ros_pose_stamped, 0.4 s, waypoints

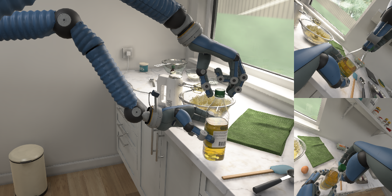R 963 -102 276, 13 -6 -99, 90 -40 14, 47, tips 25 39 198, 42 111 200, 11 111 200, -18 65 105. L 961 -95 104, 59 -74 -34, -78 -62 0, 79, tips 27 -22 198, 42 -126 199, 11 -128 199, -19 -69 90. Camera 377 -911 580, 33 88 -33, 94 -35 2
right_pose: {position: {x: 0.9633, y: -0.1023, z: 0.2758}, orientation: {x: 0.837, y: 0.543, z: 0.038, w: 0.059}}
right_gripper: {position: 0.0469}
right_thumb: {thumb_x: 0.0252, thumb_y: 0.0386, thumb_z: 0.1979}
right_index: {index_x: 0.0418, index_y: 0.1114, index_z: 0.1998}
right_middle: {middle_x: 0.0110, middle_y: 0.1115, middle_z: 0.1995}
right_ring: {ring_x: -0.0184, ring_y: 0.0646, ring_z: 0.1053}
left_pose: {position: {x: 0.9606, y: -0.0951, z: 0.1037}, orientation: {x: 0.737, y: -0.356, z: 0.518, w: 0.250}}
left_gripper: {position: 0.0788}
left_thumb: {thumb_x: 0.0266, thumb_y: -0.0223, thumb_z: 0.1976}
left_index: {index_x: 0.0415, index_y: -0.1260, index_z: 0.1994}
left_middle: {middle_x: 0.0115, middle_y: -0.1280, middle_z: 0.1993}
left_ring: {ring_x: -0.0185, ring_y: -0.0686, ring_z: 0.0899}

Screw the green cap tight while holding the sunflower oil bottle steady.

right_pose: {position: {x: 0.9605, y: -0.1028, z: 0.3076}, orientation: {x: 0.834, y: 0.547, z: 0.038, w: 0.058}}
right_gripper: {position: 0.0701}
right_thumb: {thumb_x: 0.0257, thumb_y: 0.0265, thumb_z: 0.1978}
right_index: {index_x: 0.0418, index_y: 0.1225, index_z: 0.1999}
right_middle: {middle_x: 0.0110, middle_y: 0.1230, middle_z: 0.1998}
right_ring: {ring_x: -0.0184, ring_y: 0.0649, ring_z: 0.1065}
left_pose: {position: {x: 0.9610, y: -0.0944, z: 0.1038}, orientation: {x: 0.737, y: -0.355, z: 0.518, w: 0.250}}
left_gripper: {position: 0.0878}
left_thumb: {thumb_x: 0.0266, thumb_y: -0.0172, thumb_z: 0.1977}
left_index: {index_x: 0.0416, index_y: -0.1296, index_z: 0.1996}
left_middle: {middle_x: 0.0115, middle_y: -0.1334, middle_z: 0.1999}
left_ring: {ring_x: -0.0185, ring_y: -0.0687, ring_z: 0.0898}
